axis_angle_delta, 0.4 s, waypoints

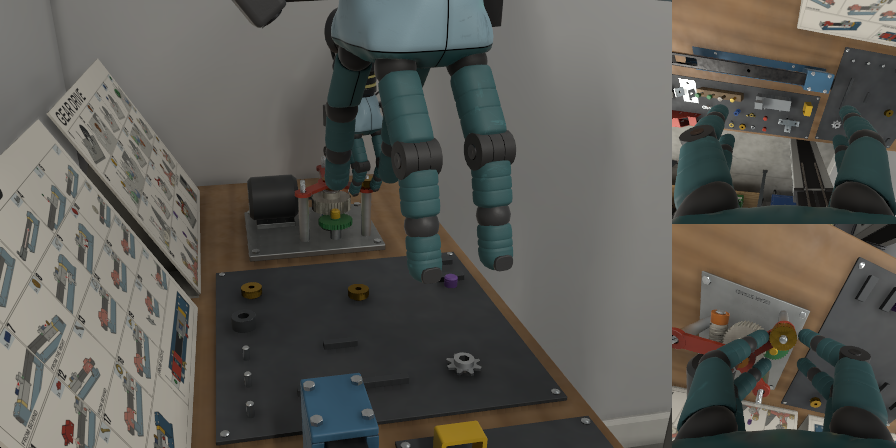R 311 -420 957, 0 0 -100, -21 98 0, 30, tips 18 -23 131, 19 23 131, -19 23 131, -19 -23 131. L 489 163 1156, 0 0 -100, 0 -100 0, 112, tips 19 66 131, 19 -66 131, -19 -66 131, -19 66 131. Base. Camera 627 473 1286, -28 -88 -39, -95 31 -2

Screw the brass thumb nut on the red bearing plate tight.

right position: -1.3 1.4 0.1; rotation: 0.00 0.00 1.00 63.7; gripper: 3.0; index: 0.0 -0.1 0.0; middle: 0.0 -0.1 -0.1; ring: 0.0 0.0 0.0
left position: 0.0 0.0 0.0
base: 0.0 0.0 0.0
